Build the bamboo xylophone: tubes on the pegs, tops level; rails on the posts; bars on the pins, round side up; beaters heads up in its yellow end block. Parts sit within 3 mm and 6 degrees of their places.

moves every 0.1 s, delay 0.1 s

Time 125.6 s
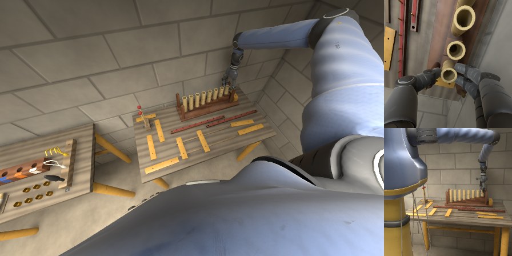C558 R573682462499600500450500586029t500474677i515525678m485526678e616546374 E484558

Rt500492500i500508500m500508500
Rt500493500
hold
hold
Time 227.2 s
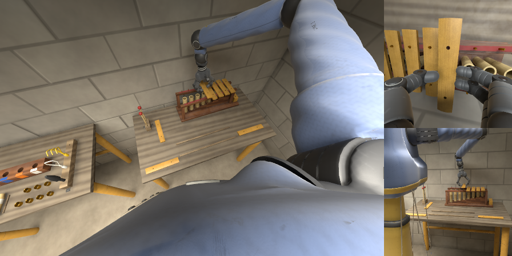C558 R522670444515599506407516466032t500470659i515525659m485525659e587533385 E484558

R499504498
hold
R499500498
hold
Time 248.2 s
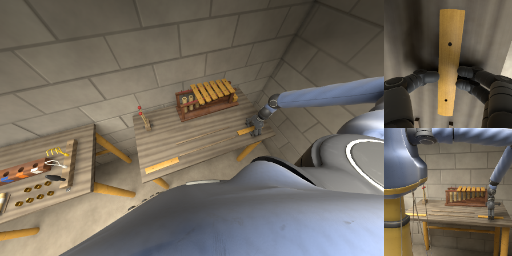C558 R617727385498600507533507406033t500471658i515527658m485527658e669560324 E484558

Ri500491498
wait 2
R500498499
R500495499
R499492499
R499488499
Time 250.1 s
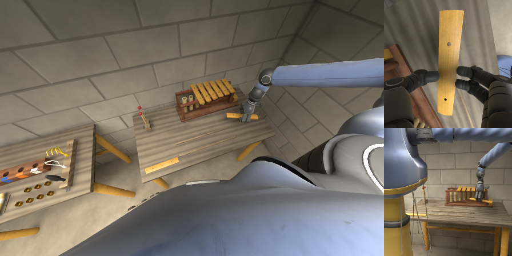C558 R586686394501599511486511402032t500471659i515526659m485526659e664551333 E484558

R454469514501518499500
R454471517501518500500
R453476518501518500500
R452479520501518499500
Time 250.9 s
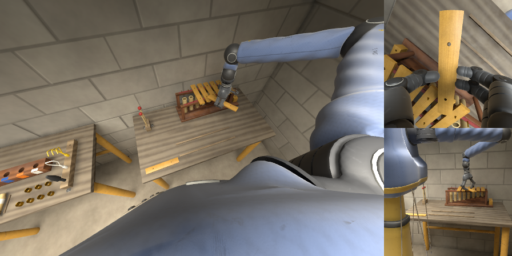C558 R546669410509599510438513423032t500471659i515526659m485526659e629547366 E484558

R450495524502517499500
R450496523501516499500
R449497524501516500500
R449499523501515500500
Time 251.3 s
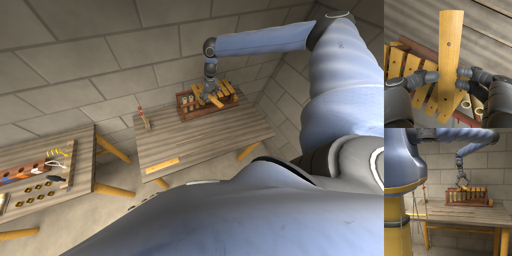C558 R526668421512599509421515441032t500471659i515526659m485526659e607548379 E484558

R450500522501514499500
R452499520501513499500
R457500517502511499500
R465501513502509500500
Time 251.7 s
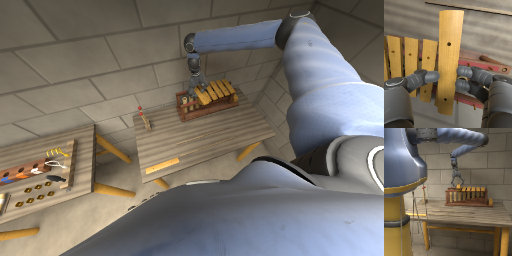C558 R505668431515599506410516459032t500471659i515526659m485526659e584551386 E484558

R475503508501506500500e454451509
R485504505501503500500e457439507
R494502504e472458503
R498502501e489491501
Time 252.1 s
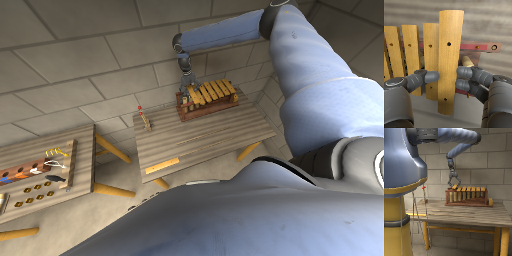C558 R496670435516598506408517466032t500471659i515526659m485526659e569535388 E484558

R501505498e499509501
R501500500e500505501
R501502498e499506500
Re498503500
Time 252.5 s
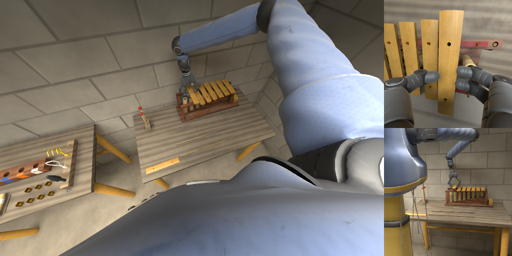C558 R496674435516599506407517466032t500471659i515526659m485526659e569539389 E484558

R498499497500500500500
hold
hold
hold
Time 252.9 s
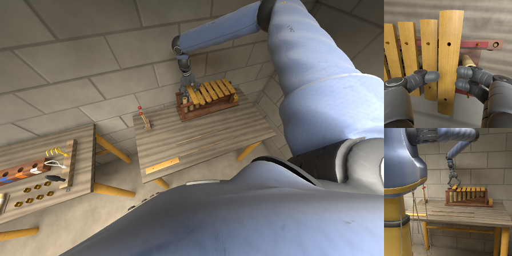C558 R496672435516599506407517466032t500471659i515526659m485526659e569536389 E484558

hold
Rt500513493i500491498m500491498
hold
hold
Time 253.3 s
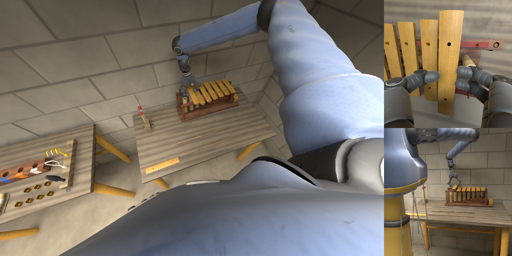C558 R496672435516599506407517466032t500471659i515526660m485526660e569536389 E484558

R499500498
R498503498
R498505498
R499506498
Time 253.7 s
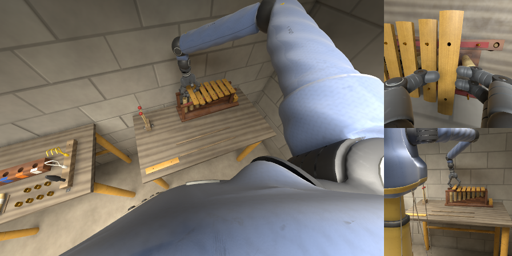C558 R496674435516599506407517466032t500471659i515526660m485526660e569538389 E484558

R499508499
R499509499
R499508498
R499505498
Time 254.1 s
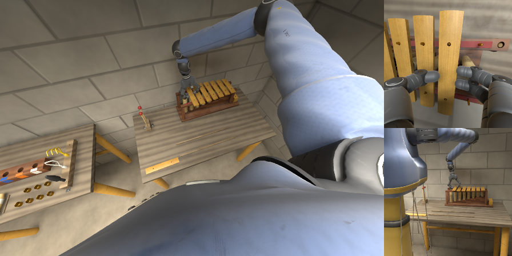C558 R496678435516599506407517466032t500471659i515526660m485526660e568540389 E484558

R499502498
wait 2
R500500499t500507497i500496499m500496499
Rt500499500i500499500m500499500
Rt500498500i500501500m500501500
Rt500497500i500503500m500503500
Rt500496500i500505500m500505500
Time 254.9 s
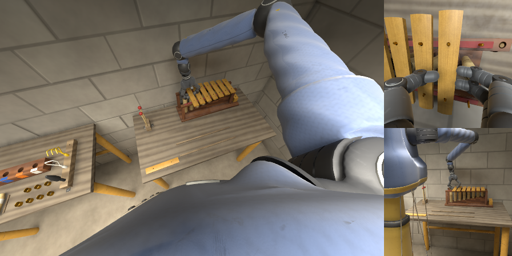C558 R496679435516599506407517466034t500470659i515526660m485526660e568541389 E484558

Rt500495500i500506500m500506500
Rt500495500m500504500
hold
hold
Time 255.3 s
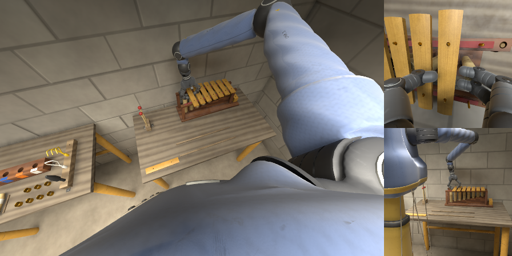C558 R496679435516599506407517466043t500466658i515532660m485532660e568541389 E484558

hold
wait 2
R499492498t500494503i500503502m500503502
R499485497500499500500
R496481490500497501500t500497502m500503501
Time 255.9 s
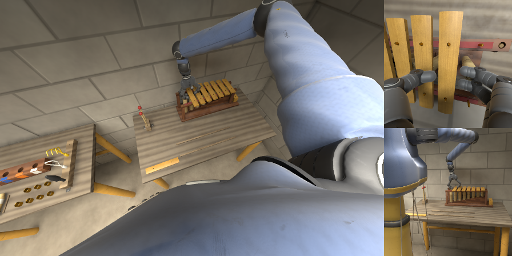C558 R496676434516599506408517466050t500461660i515535661m485534661e569539389 E484558

R492482481500494501500t500501500i500501500e503488499
R487483468500491500500
R482487457499488500500
R479493450499486500500t500501500
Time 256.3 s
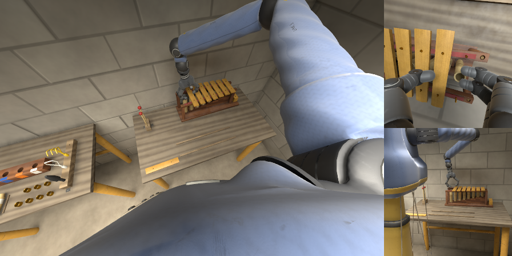C558 R490670422514599508413516454051t500462660i515535662m485535661e570533389 E484558

R479500449499484500500t500501500e492500501
R479508448499483501500e491502501
R479513449499483501500
R481517450498482501500
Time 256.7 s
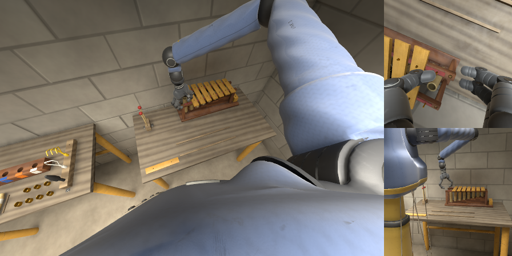C558 R482672401511599511426515434050t500463660i515536661m485535661e566533389 E484558

R481519450498481501500
R482521452499481501500
R482522453499482500500e478516502
R483523454498482500500e476517502
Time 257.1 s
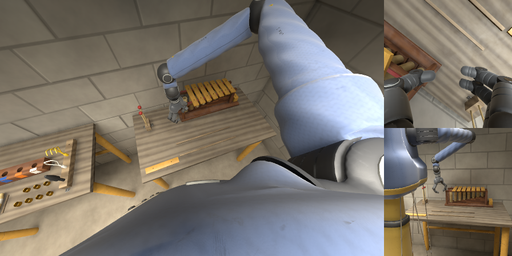C558 R474681380507599512448514416050t500463660i515536661m485535661e557539390 E484558

R483523455498481501500
R483523454499481501500
R484524454499481501500
R483525454499481500500e472521499
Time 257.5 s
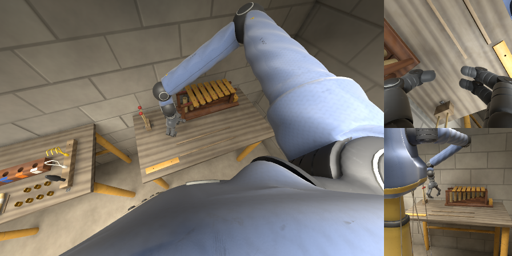C558 R467692361503599511474512404050t500463660i515536661m485535661e547549390 E484558

R483525455499482500500
R481525454498482500500
R481526453498481500500
R481525454499482500500e466527492
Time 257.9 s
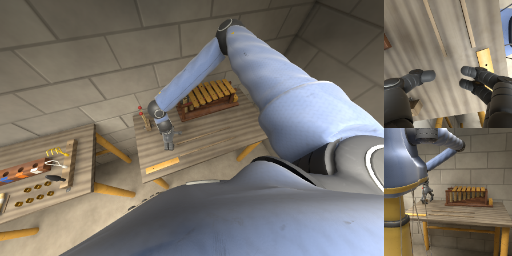C558 R460704342500600510501510400050t500463660i515536661m485535661e532560388 E484558

R480524453499483500500e464525491
R480520454499485500500e464523489
R481517454499485500500e466522488
R482513457499487500500e468520487
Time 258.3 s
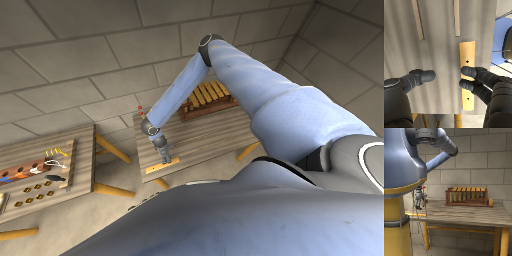C558 R452713322498600508525508403050t500463660i515536661m485535661e515570383 E484558

R485508464499490500500e473515488
R489506472500494500500e480512491
R493505482500496500500e488508494
R496505491e496505498
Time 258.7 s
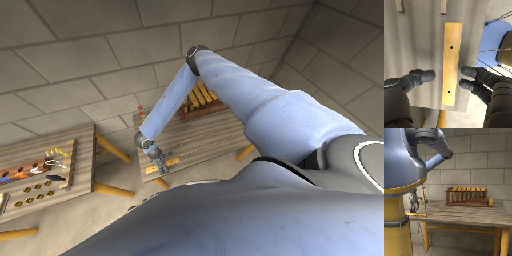C558 R447717311498600507535508407050t500463660i515536661m485535661e505575379 E484558

R498506497
R500505498
R500502499
hold
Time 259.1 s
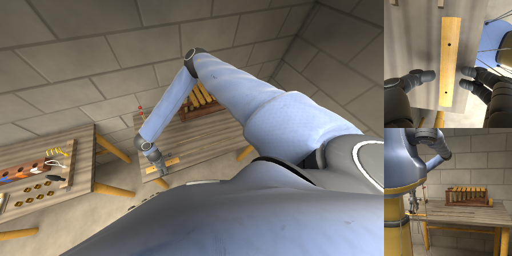C558 R446719310498600507535507407050t500463660i515536661m485535661e504577378 E484558

hold
hold
R498506500t500502499i500499500m500499500
R496512501t500505498i500497499m500496499
R496515500t500502499i500499499m500499499
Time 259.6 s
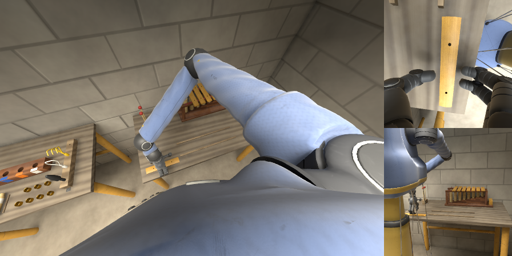C558 R446721310498600507535507407049t500464660i515535661m485535661e504579378 E484558

R498513499500500501500t500504499i500496499m500496499
R499511498t500506497i500494497m500494497
R500507499t500499500i500499499m500499499
R500503500i500502500m500502500
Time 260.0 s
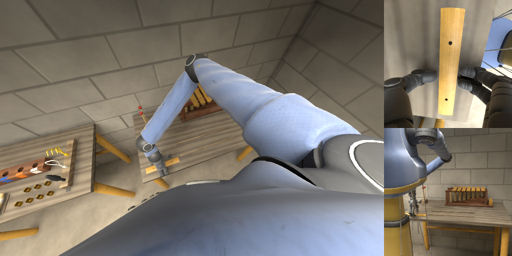C558 R445727310497600507535507407038t500469657i515530659m485530659e505583377 E484558

hold
Ri500504502m500504502
Ri500504502m500504502
Rt500506500i500498502m500498502
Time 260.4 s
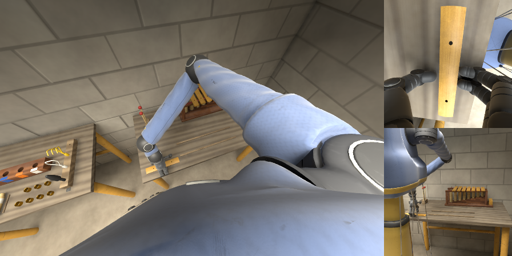C558 R445727311497600507535507407043t500466659i515531659m485531659e505583377 E484558

R500501498t500503500i500496501m500496501
Rt500506500
Rt500504500i500496501m500496501
Rt500499500i500500501m500500501
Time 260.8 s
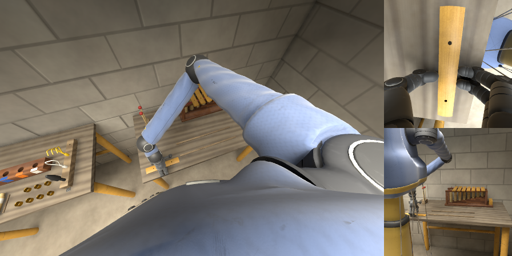C558 R445727311497600506535507407036t500470659i515529660m485528660e505583377 E484558

Rt500503498i500497499m500497499
Rt500508496i500493498m500493498
Rt500512494i500491496m500490496
Rt500511495i500491497m500491497
Rt500511496i500490497m500490497
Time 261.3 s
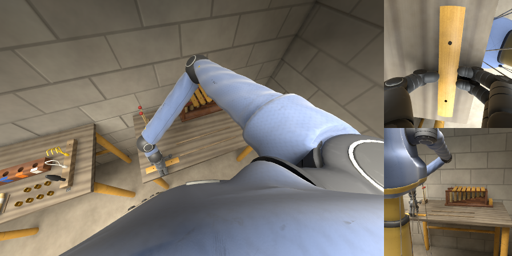C558 R445727311497600507535507407033t500471658i515527659m485527659e505583377 E484558

hold
hold
R499498500
R499495500
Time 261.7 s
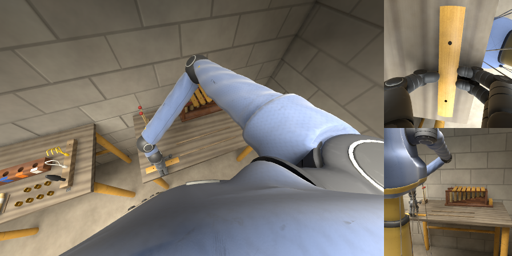C558 R445727311497600507535508407033t500471658i515527659m485527659e505583377 E484558

R499493500
R500490500
R502489506500502500500e505488505
R504488514500504500500e511487507
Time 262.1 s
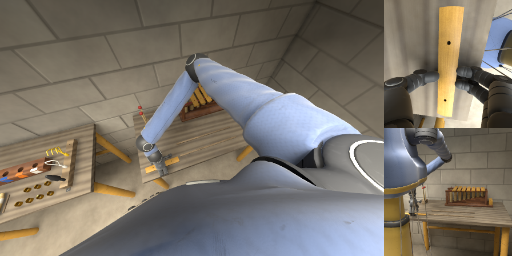C558 R446724311497600507535508407032t500471659i515526659m485526659e506580378 E484558

R507485524500507500500e520485510
R509481533500510500500e527480513
R511476541501514500500
R511473543501516500500t500512493i500493497m500493497
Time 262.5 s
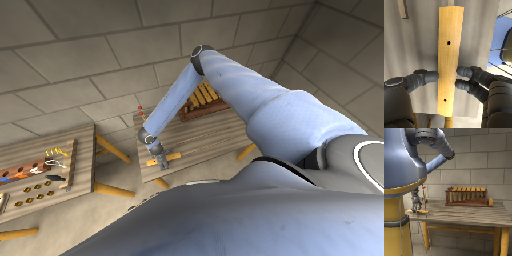C558 R449717323498600508523508403032t500471659i515525659m485525659e516571384 E484558

R511470544501517500500
R512469545501518499500
R512470544502519499500e529473509
R512471542502519500500e527472507
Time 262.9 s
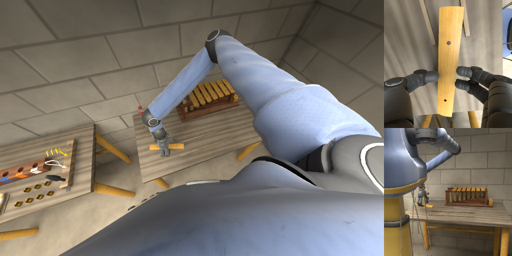C558 R454705343500600509497509400032t500471659i515526659m485526659e530560388 E484558

R512472541502519500500
R513472541501519499500
R513473540501518499500
R514473541501519499500
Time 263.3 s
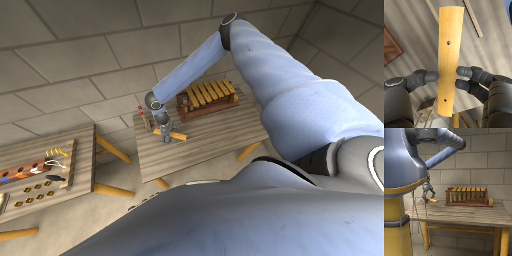C558 R460693361503599510469511405032t500471659i515526659m485526659e542550390 E484558

R514474541502519499500
R514475541502519499500
R514475541501519499500e520482500
R515476543501519499500e519482499
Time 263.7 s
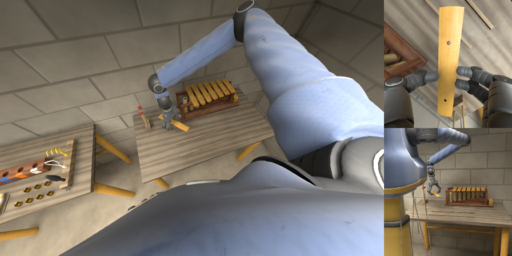C558 R466682379507599511444513418032t500471659i515526659m485526659e552542391 E484558

R515476545502519499500e518485500
R516478544501518499500e516490499
R515477549501518499500
R516484548501518498500
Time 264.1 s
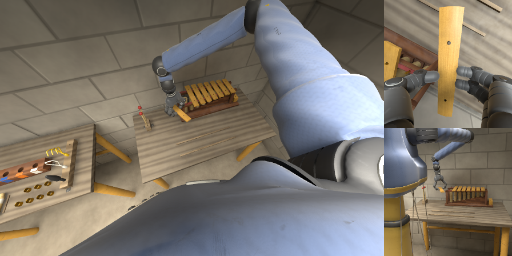C558 R473673399511599509424514437032t500471659i515526659m485526659e559536390 E484558

R516485549502517498500
R515490547501515499500e501498500
R513494541501513499500e494489500
R511497535501510499500e490488500
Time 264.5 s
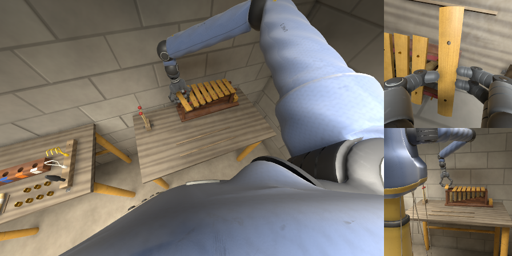C558 R480669420514599506411516458032t500471659i515526659m485526659e560534390 E484558

R507501524502507499500e492498500
R504504515502504500500e496504500
R502506506e498507500
R501505501500500500500
